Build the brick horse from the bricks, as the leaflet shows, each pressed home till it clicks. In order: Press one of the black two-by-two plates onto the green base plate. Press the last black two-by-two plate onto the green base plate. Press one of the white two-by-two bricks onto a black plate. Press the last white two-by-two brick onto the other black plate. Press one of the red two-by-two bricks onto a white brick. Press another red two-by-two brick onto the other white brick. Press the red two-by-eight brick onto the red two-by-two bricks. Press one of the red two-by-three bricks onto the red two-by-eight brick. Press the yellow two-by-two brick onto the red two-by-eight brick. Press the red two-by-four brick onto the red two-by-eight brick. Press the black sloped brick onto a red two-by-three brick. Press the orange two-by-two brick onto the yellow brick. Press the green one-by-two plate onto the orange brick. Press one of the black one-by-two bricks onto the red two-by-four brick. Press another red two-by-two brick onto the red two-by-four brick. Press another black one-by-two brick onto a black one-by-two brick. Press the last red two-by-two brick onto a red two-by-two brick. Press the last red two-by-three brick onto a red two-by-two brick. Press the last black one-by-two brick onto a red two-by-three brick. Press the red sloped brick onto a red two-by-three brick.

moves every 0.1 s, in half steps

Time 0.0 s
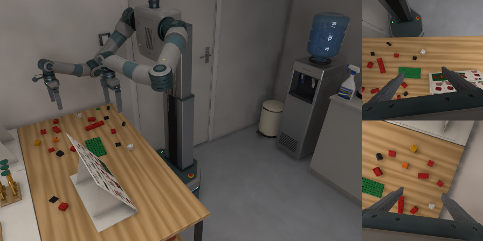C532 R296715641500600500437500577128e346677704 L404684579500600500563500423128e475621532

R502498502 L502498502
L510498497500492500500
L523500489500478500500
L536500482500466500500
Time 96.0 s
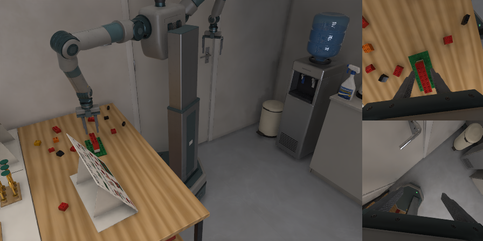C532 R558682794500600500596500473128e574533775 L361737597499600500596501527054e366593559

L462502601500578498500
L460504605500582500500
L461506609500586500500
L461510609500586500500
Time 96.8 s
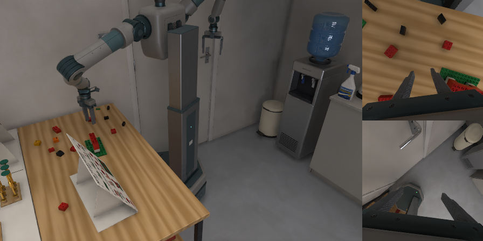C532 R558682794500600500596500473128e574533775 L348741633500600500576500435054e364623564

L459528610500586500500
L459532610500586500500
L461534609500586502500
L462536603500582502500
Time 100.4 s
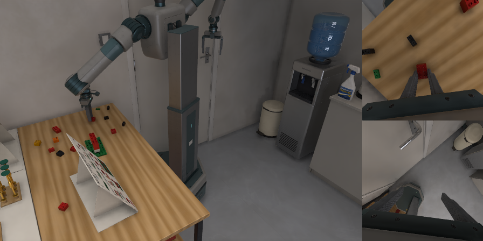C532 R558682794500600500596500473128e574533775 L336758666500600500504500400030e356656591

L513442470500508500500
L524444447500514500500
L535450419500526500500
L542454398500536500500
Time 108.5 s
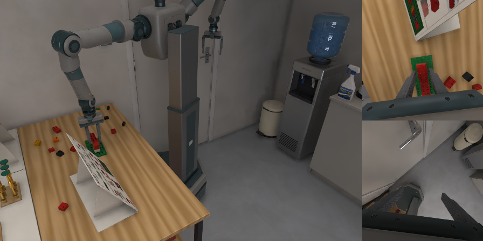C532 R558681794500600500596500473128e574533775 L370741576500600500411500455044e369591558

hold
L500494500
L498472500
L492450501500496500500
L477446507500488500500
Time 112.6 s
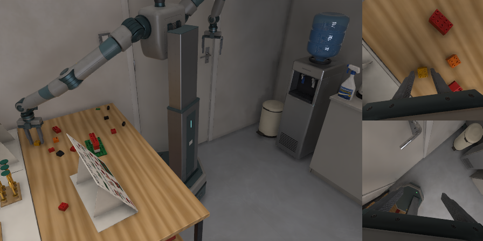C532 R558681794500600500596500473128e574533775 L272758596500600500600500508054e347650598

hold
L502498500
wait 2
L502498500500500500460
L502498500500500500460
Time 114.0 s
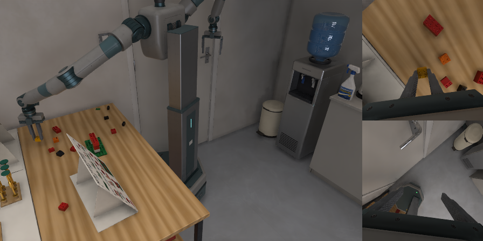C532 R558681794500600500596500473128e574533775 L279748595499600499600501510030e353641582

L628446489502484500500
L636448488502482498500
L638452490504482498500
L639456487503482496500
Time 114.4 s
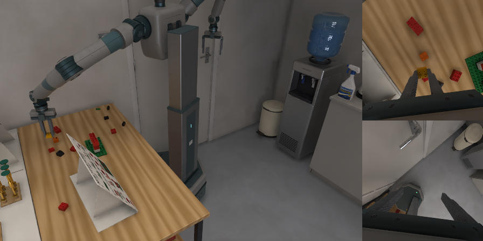C532 R558681794500600500596500473128e574533775 L300740592498600499598502519030e362621565

L639460487504482498500
L641464487502482498500
L641468487502482498500
L643474487502482498500
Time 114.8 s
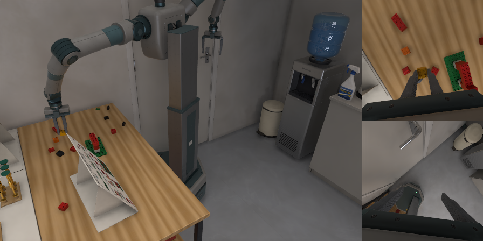C532 R558681794500600500596500473128e574533775 L323734590498600499596502529030e365599560

L643478485502480498500
L643482485502480498500
L641486485502482498500
L641490487502482498500
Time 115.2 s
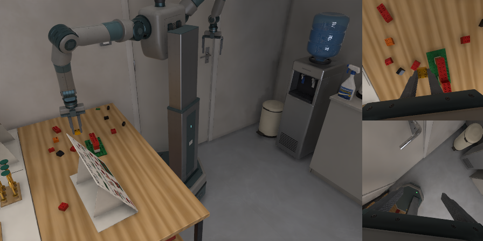C532 R558682794500600500596500473128e574533775 L346731586499600500592501539030e366585560

L626496489502486498500
L602504492500490498500
L570512494500494498500
L538518497
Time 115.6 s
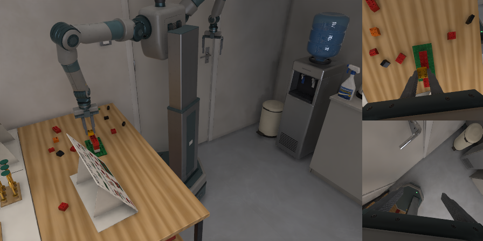C532 R558682794500600500596501473128e574533775 L364732584499600500589501545030e369584558

L516514500
L504508502
hold
L500500500
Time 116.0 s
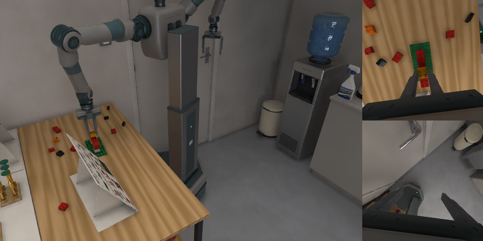C532 R558682794500600500596500473128e574533775 L366734584500600500589500546030e369586558

hold
hold
L502512498
L502522496500502500500
L503530496
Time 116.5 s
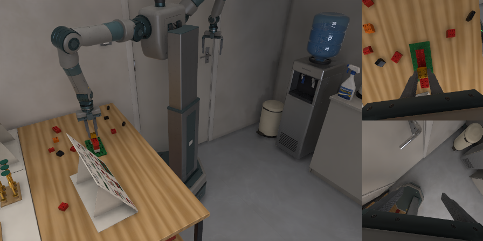C532 R558682794500600500596500473128e574533775 L366736584500600500589500545030e369587558

L503528496
L502518498
L502510498
hold
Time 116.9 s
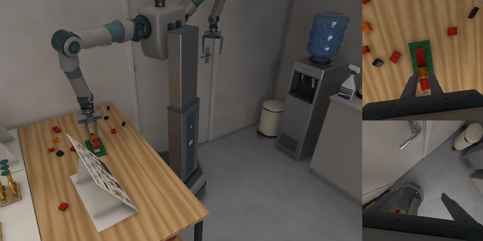C532 R558681794500600500596500473128e574533775 L367739583500600500589500545030e369591558

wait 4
L500500502
hold
L500502502
L500504500
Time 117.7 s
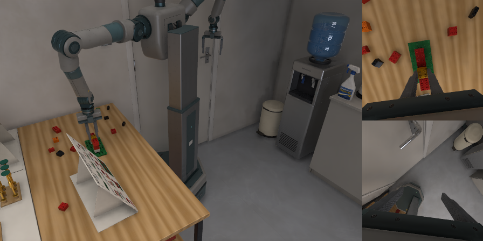C532 R558682794500600500596500473128e574533775 L367739583500600500589500545030e369591558

L500506500
L500510500
L500514502
L500522502
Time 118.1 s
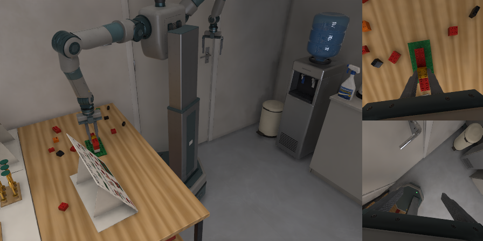C532 R558682794500600500596500473128e574533775 L367740583500600500589500545030e369592558

hold
hold
L500510502
L500502502
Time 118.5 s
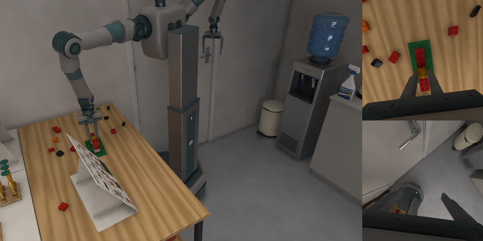C532 R559682794499600500596501473128e574533775 L367741583500600500589500545030e369593558

hold
hold
hold
hold
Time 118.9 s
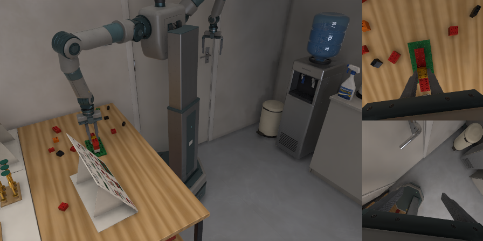C532 R558682794500600500596500473128e574533775 L367741583500600500589500545030e369593558

L500498502
hold
hold
L500498500
L500498500500500500515
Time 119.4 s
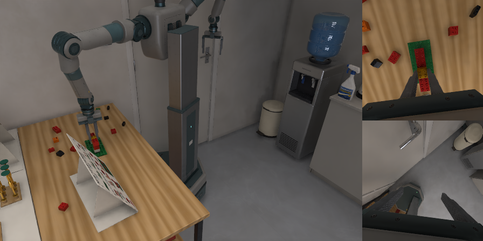C532 R558681794500600500596500473128e574533775 L367741583500600500589500545030e369593558

L500498500500500500513
hold
hold
L500490502
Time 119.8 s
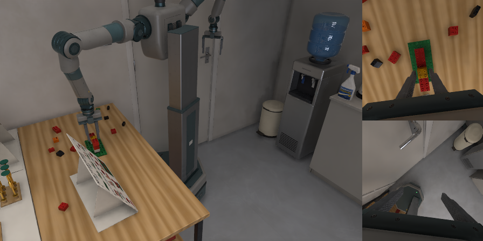C532 R558681794500600500596500473128e574533775 L367741583500600500589500545043e369593558

L498466502
L491450507500498502500
L470450520500496502500
L446464537500494500500
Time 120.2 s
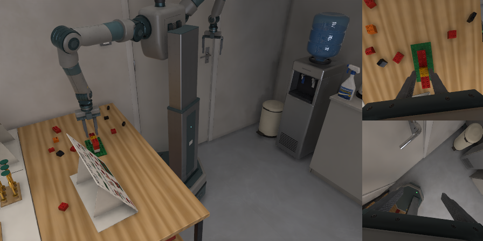C532 R558682794500600500596500473128e574533775 L364734585499600500589501546043e369587558

L418484554500492500500
L395498567500488500511
L384508574502486500500
L380510577502484500500
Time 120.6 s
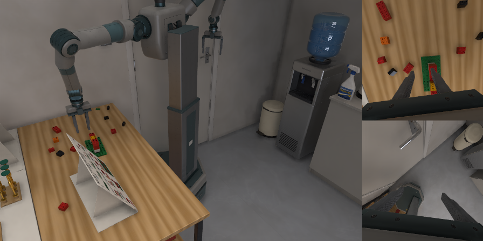C532 R558682794500600500596500473128e574533775 L347733596500600500585500552054e367591559

L380514577500484500500
L380518577500484500500
L382522576500486500500
L382528576500486500500
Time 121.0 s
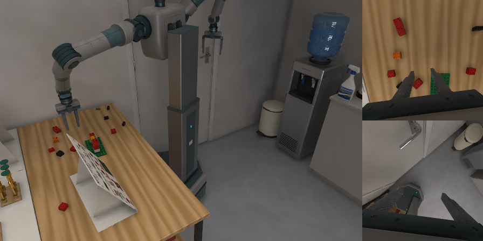C532 R558682794500600500596500473128e574533776 L327737609500600500580500559054e364607561

L382532576500486502500
L384538574500484502500
L384542574500484502500
L386544572498484502500
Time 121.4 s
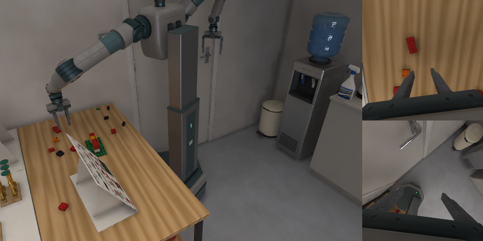C532 R558681794500600500596500473128e574533776 L307744622501600501575499566054e359628570

L388546572498486502500
L397544565498488502500
L416538552
L440526537
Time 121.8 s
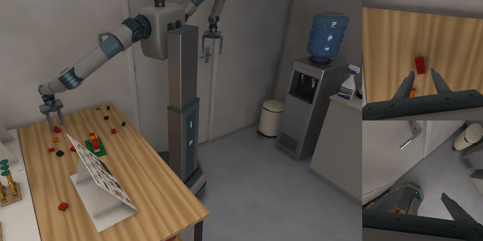C532 R558682794500600500596500473128e574533776 L291751632501600501570499571054e353645586

L466514520
hold
hold
hold
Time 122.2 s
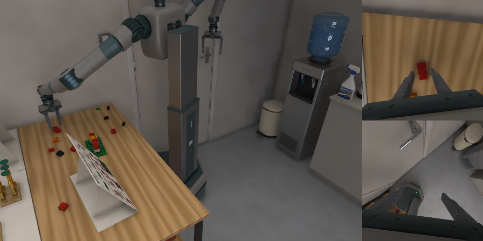C532 R558682794500600500596500473128e574533775 L288752634500600500570500571054e351648591

hold
hold
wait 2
L504498498
hold
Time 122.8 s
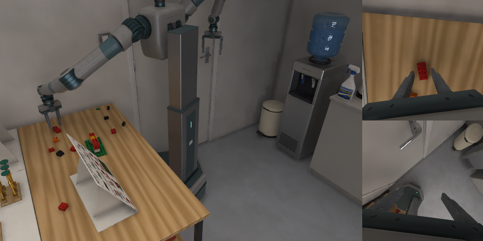C532 R558682794500600500596500473128e574533775 L288752634500600500570500571054e351648591

L502498498
hold
hold
hold
L502516498500498500500
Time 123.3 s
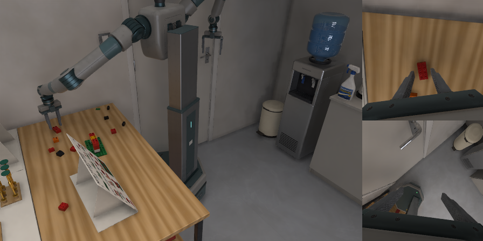C532 R558682794500600500596500473128e574533775 L288752634500600500570500571054e351648590

L504532498
L504536498
L502526500
L502514498
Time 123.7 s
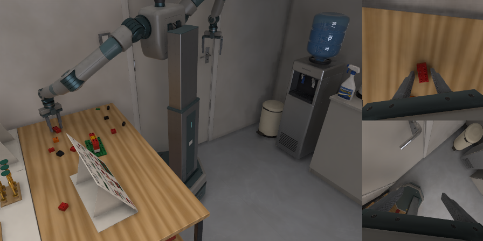C532 R558682794500600500596500473128e574533775 L288758634500600500570500572054e351651593

hold
L502500500
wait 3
L502498500500500500460
L502498500500500500460
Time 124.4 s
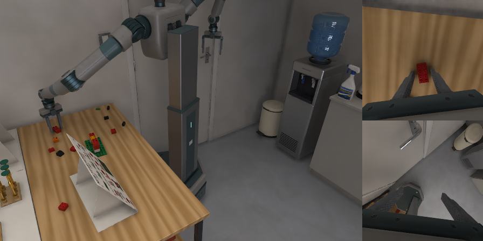C532 R558682794500600500596500473128e574533775 L288758634500600500570500572054e351651593

L502498500500500500460
L502498500500500500469
L502492500
L502470500
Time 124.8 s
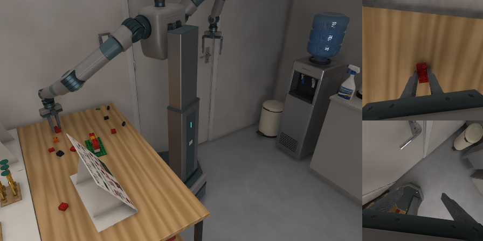C532 R558682794500600500596500473128e574533775 L288758634500600500570500572030e351651593

L500438500
L500404498
L502382498
L504370498
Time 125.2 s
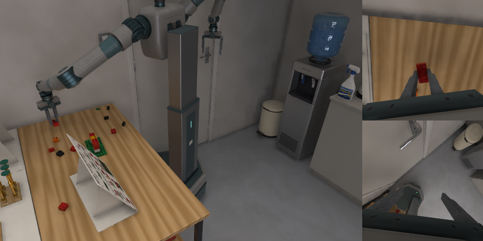C532 R558682794500600500596500473128e574533775 L288745634500600500570501572030e351644587

L504370500
L504390500
L504416500
L502450500
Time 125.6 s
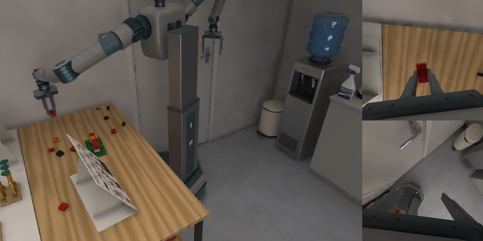C532 R558682794500600500596500473128e574533775 L288725633500600500570500572030e350634581

hold
L502492500500500500500
hold
hold
hold
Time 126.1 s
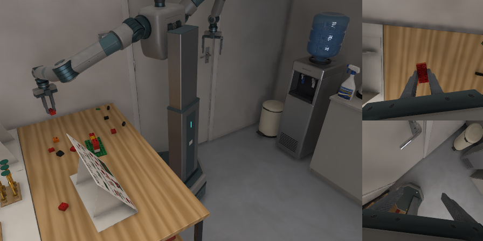C532 R558681794500600500596500473128e574533775 L288723634500600500570500572030e350632581

B497501500
B488505500
B476511500
B464517500
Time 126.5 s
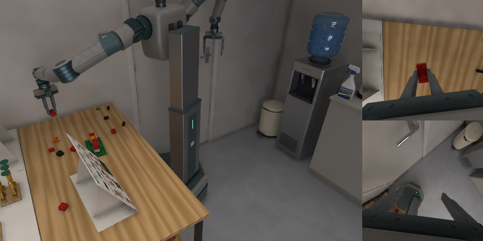C532 R562682789500600499596500473128e577533771 L292724628500600499570500572030e353632576

B454521500
B447524500
B445525500
B445525500
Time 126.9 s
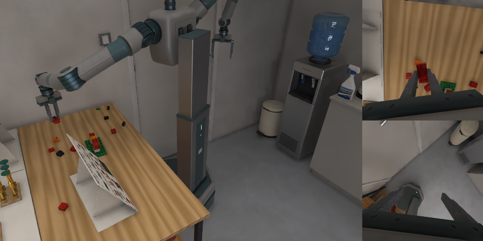C532 R576681765499600500596501473128e589533750 L306723605500600500570500572030e366632555

L497500504500500500500 B449523500
B455520500
B464516500
B475511500
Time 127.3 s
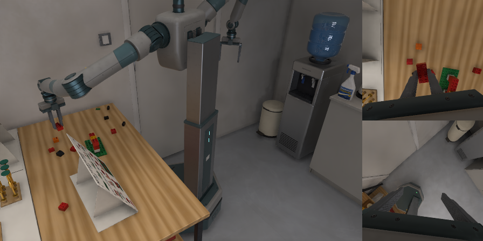C532 R586681749499600500596501473128e601533732 L316723589500600501570500572030e378632537

B488506500
hold
hold
hold
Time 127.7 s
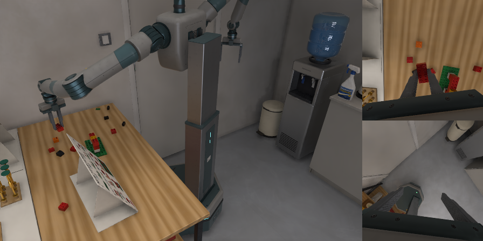C532 R587682748500600500596500473128e603533729 L317724588500600500570500572030e380632534

L502498500
hold
hold
hold
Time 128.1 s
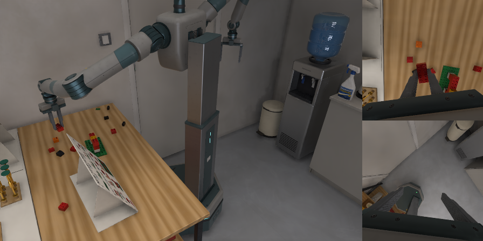C532 R587681747500600500596500473128e603533729 L317723587500600500570500572030e380632534

hold
hold
hold
hold
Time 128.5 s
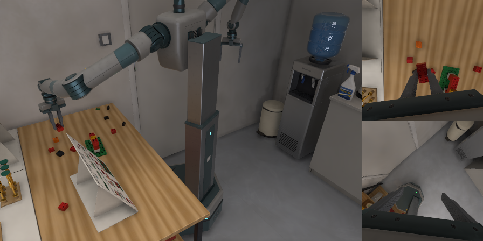C532 R587682748500600500596500473128e603533729 L317724587500600500570500572030e380632534

hold
L529496505500506500500
L559496509500512500500
L594498515500520500500
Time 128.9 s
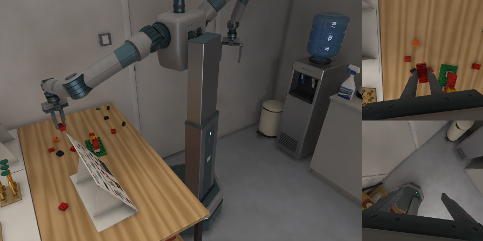C532 R587681747500600500596500473128e603533729 L321723588500600500572500570030e381631533

L615502521500524500500
L630508523500528498500
L634516524502530498500
L634524524502530498500
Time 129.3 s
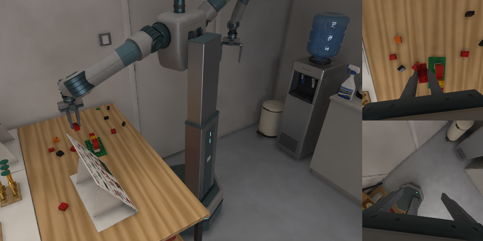C532 R587682747500600500596500473128e603533729 L343725591499600500583501556030e385626526

L624530524502528498500
L601534518500520498500
L574534513500514498500
L543530509
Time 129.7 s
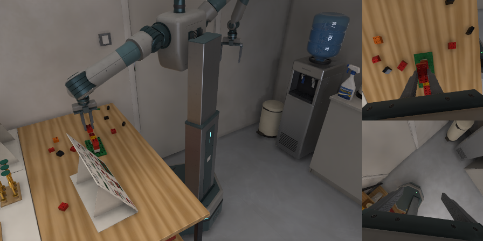C532 R587682747500600500596500473128e603533729 L360731594500600500589500546030e388626523

L521522504
L506514501
hold
hold
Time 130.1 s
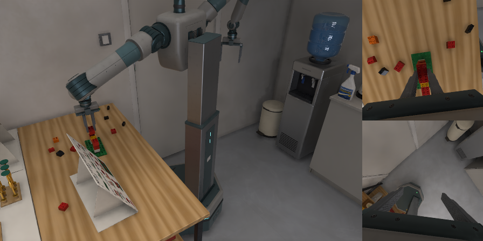C532 R587682747500600500596500473128e603533729 L361733594500600500589500545030e388628524

L502498500
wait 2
L500510500
L500520500
L502528498
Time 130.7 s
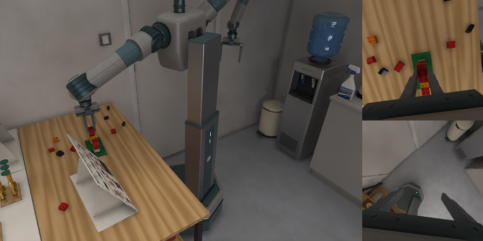C532 R587682747500600500596500473128e603533729 L361734594500600500589500545030e388629524

L502526496
L502518496
L502510498
hold
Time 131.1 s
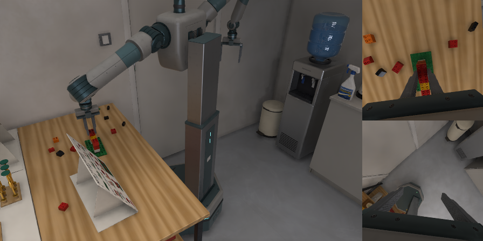C532 R587682747500600500596500473128e603533729 L361739594500600500589500545030e388631525

hold
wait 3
L502500500500498500500
L502502500
L502504500
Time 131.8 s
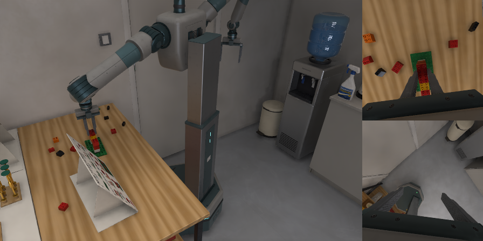C532 R587682747500600500596500473128e603533729 L361739594500600500589500546030e389631525

L502506500
L502506500
L500510500
L500522500
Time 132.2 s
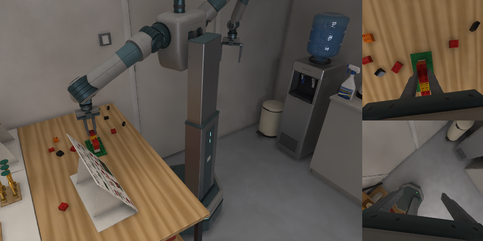C532 R587682747500600500596500473128e603533729 L361740594500600500589500546030e389632525

L502534500
L502536500
L502528500
L502516500
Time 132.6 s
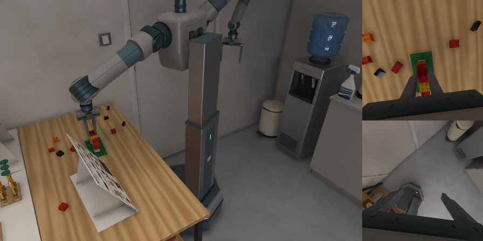C532 R588682748499600500596501473128e603533729 L361741594499600500589501546030e389633525

L502506498
L502504500
hold
hold
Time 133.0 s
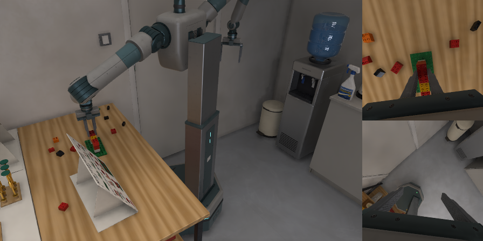C532 R587682747500600500596500473128e603533729 L361741594500600500589500546030e389633525

hold
L500498500500500500500
hold
hold
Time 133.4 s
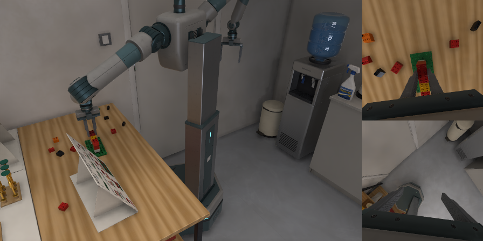C532 R587682747500600500596500473128e603533729 L361741594500600500589500546030e389633525

hold
L502498500500500500514
L502500500500500500513
hold
